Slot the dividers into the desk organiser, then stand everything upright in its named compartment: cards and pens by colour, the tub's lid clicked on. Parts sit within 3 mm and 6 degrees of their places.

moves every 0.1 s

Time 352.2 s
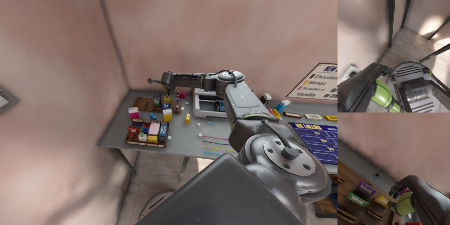C549 R499631406501600504512496599011t515534625i524559626m506560625r490540566l478539560e558564338 L448698220567574496553448433096t515512623i521394624m504394625r487393622l472396602e464613150 E467548

R500509499500501500500t500506499i500493499m500495500
R500504499t500506499i500494499m500495500
Rt500505500m500495500
Rt500502499i499499499m500500499
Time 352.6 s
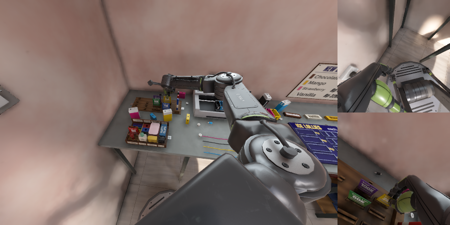C549 R499634406501600504513496599000t515539625i524553626m506554626r490540566l478539560e557565338 L448698221567574496553448433096t515512623i521394624m504394625r487393622l472396602e464613150 E467548

Rt501506497i499498498m500499498r500500499l501501499
Rt501511495i498496498m500497497r500500497l501501497
Ri499495498
Rt501509497m499496498r500500497l501500497
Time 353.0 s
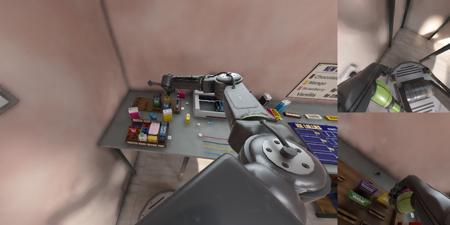C549 R499634406501600504513496599000t515541623i524553625m507554624r490540563l479540557e557565338 L448698221567574496553448433096t515512623i521394624m504394625r487393622l472396602e464613150 E467548

Ri499494498r500500497
R499499498l500500498
Rr500500497l500500498
hold
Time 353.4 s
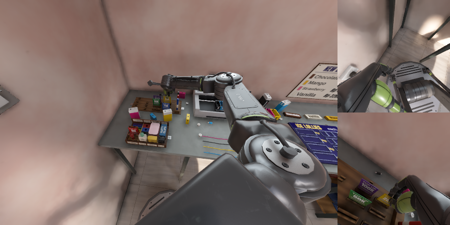C549 R499634406501600504513496599000t515541624i524553625m506554624r491540560l479540554e557565338 L448698221567574496553448433096t515512623i521394624m504394625r487393622l472396602e464613150 E467548

Rr500501497l500501498
hold
hold
R500489499r499501498l500501498
R500479499
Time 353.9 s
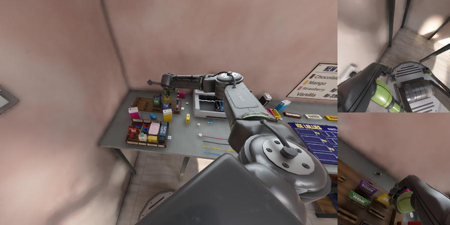C549 R499631406501600504513496599000t515541624i524553625m506554624r490542557l478541551e557565338 L448698220567574496553448433096t515512623i521394624m504394625r487393622l472396602e464613150 E467548

R499469499e506484500
R498464497m500497499r500502499e504483501
R496460494e505483500
R493461489e504483500
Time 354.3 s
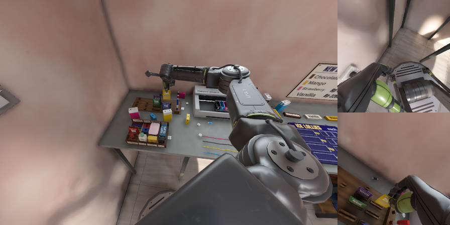C549 R498616404500600504513496599000t515541624i524552625m506554625r490543556l478541551e559558338 L448698221567574496553448433096t515512623i521394624m504394625r487393622l472396602e464613150 E467548

R488464482500500501500
R482470474500500501500
R476480466501500502500
R471492460501500502500
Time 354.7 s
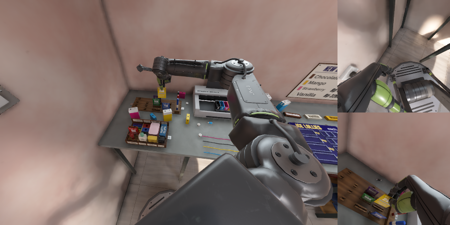C549 R489606393498600505513495599000t515541624i524552625m506554625r490543555l478541551e559553338 L448698221567574496553448433096t515512623i521394624m504394625r487393622l472396602e464613150 E467548

R470500457500500502500
R469505456500500502500e483501503
R468508456500500503500e479501503
R468508456500500503500
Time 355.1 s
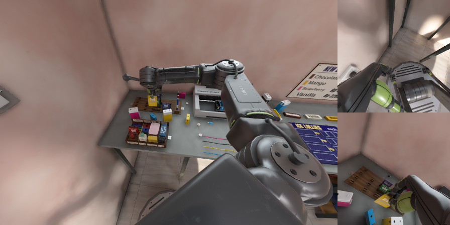C549 R476608374494600506514495599000t515541624i524552625m506554625r490543555l478541551e553554339 L448698221567574496553448433096t515512623i521394624m504394625r487393622l472396602e464613150 E467548

R469509455500500502500
R469508456500500502500
R469508457500500503500e468508499
R471510459e468507498
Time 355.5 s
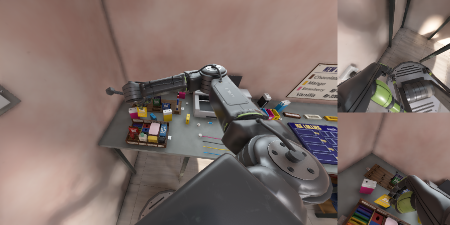C549 R462613356490599507514494599000t515541624i524552625m506554625r490543555l478541551e540559340 L448699221567574496553448433096t515512623i521394624m504394625r487393622l472396602e464614150 E467548

R474515463500500502500e470509497
R478520467500499502500
R486518478
R493516489
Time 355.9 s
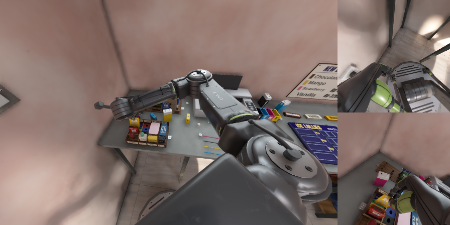C549 R454619345488599507513494599000t515541624i524552625m506554625r490543555l478541551e529562338 L448697221567574496553448433096t515512623i521394624m504394625r487393622l472396602e465613150 E467548

R498510497
hold
hold
R501499500
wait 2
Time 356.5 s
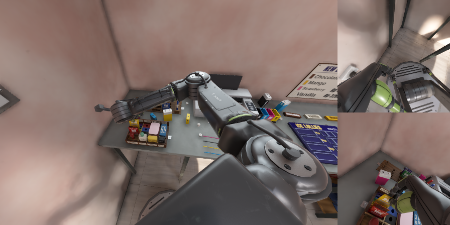C549 R454622344488599507513495599000t515541624i524552625m506554625r490543555l478541551e528564338 L448698221567574496553448433096t515512623i521394624m504394625r487393622l472396602e465613150 E467548

hold
R501500501
hold
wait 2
R501500499500503501500
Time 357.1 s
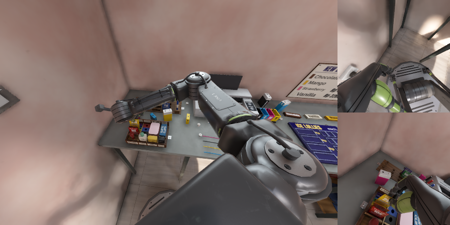C549 R454622344488599507513495599000t515541624i524552625m506554625r490543555l478541551e528564338 L448697221567574496553448433096t515512623i521394624m504394625r487393622l472396602e464613150 E467548

R501501498500505501500
R500502498500506501500
R500502498500505501500
R500504498500503500500
